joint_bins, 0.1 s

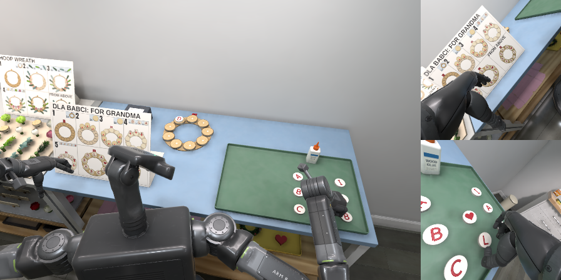R joints 105 136 -72 127 66 -90 71, 190 -622 31, 0 0 -100, 14 -99 0, 30, tips 16 16 107, 16 78 107, 6 44 74, -10 41 66, -22 39 59. L joints 103 96 -40 130 120 -84 6, 338 308 147, 3 -3 -100, -79 61 -4, 96, tips 15 12 123, 21 -106 124, 4 -106 125, -13 -107 122, -28 -104 102. Torso joints 108. Base. Camera -246 -168 880, 70 -7 -71, -11 -99 -1

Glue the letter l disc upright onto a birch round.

128 127 128 129 128 128 130 80 128 128 128 128 128 128 128 128 128 128 128 128 128 128 128 128 128 128 128 128 128 128 255 128 128 128 128 128 128 128 128 128 128 128 128 128 128 128 128 128 128 128
